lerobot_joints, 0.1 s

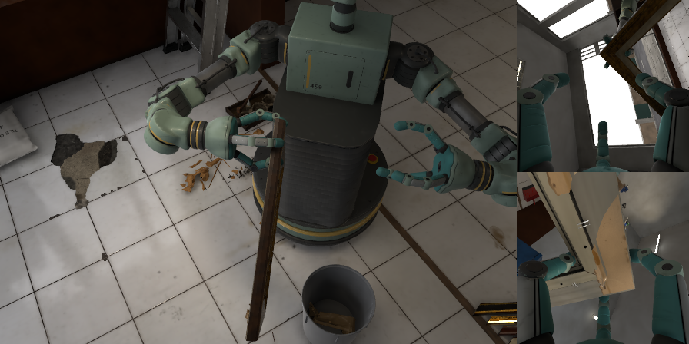R joints 86 33 -49 74 -56 81 88, 544 -60 999, -12 99 0, -30 -4 95, 75, tips 0 -46 146, 41 21 146, -37 24 146. L joints 78 48 -41 84 -49 70 120, 540 170 1015, 10 -98 15, -15 -16 -98, 107, tips 0 61 147, 54 -31 146, -53 -31 147. Torso joints 23. Camera 1131 64 1713, -57 -16 -81, -26 97 -1
{"right_j1.pos": 86.0, "right_j2.pos": 33.3, "right_j3.pos": -48.8, "right_j4.pos": 73.6, "right_j5.pos": -56.1, "right_j6.pos": 81.0, "right_j7.pos": 88.0, "right_grip.pos": 52, "right_thumb_x.pos": 0.0, "right_thumb_y.pos": -45.5, "right_thumb_z.pos": 145.6, "right_index_x.pos": 41.3, "right_index_y.pos": 21.1, "right_index_z.pos": 146.1, "right_middle_x.pos": -36.9, "right_middle_y.pos": 23.9, "right_middle_z.pos": 145.7, "left_j1.pos": 78.3, "left_j2.pos": 48.2, "left_j3.pos": -41.2, "left_j4.pos": 83.6, "left_j5.pos": -48.7, "left_j6.pos": 69.7, "left_j7.pos": 119.6, "left_grip.pos": 75, "left_thumb_x.pos": 0.0, "left_thumb_y.pos": 61.2, "left_thumb_z.pos": 146.6, "left_index_x.pos": 53.6, "left_index_y.pos": -30.7, "left_index_z.pos": 146.3, "left_middle_x.pos": -53.1, "left_middle_y.pos": -30.5, "left_middle_z.pos": 146.5, "t1.pos": 23.5}

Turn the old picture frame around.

{"right_j1.pos": 89.9, "right_j2.pos": 30.3, "right_j3.pos": -52.3, "right_j4.pos": 63.3, "right_j5.pos": -57.1, "right_j6.pos": 81.2, "right_j7.pos": 95.2, "right_grip.pos": 42, "right_thumb_x.pos": 0.0, "right_thumb_y.pos": -15.9, "right_thumb_z.pos": 137.6, "right_index_x.pos": 1.6, "right_index_y.pos": -5.3, "right_index_z.pos": 128.1, "right_middle_x.pos": 3.4, "right_middle_y.pos": 5.6, "right_middle_z.pos": 127.8, "left_j1.pos": 75.7, "left_j2.pos": 48.2, "left_j3.pos": -38.1, "left_j4.pos": 86.3, "left_j5.pos": -48.0, "left_j6.pos": 72.8, "left_j7.pos": 109.9, "left_grip.pos": 75, "left_thumb_x.pos": 0.0, "left_thumb_y.pos": 61.9, "left_thumb_z.pos": 146.9, "left_index_x.pos": 53.3, "left_index_y.pos": -30.4, "left_index_z.pos": 146.4, "left_middle_x.pos": -52.7, "left_middle_y.pos": -30.4, "left_middle_z.pos": 146.5, "t1.pos": 23.6}
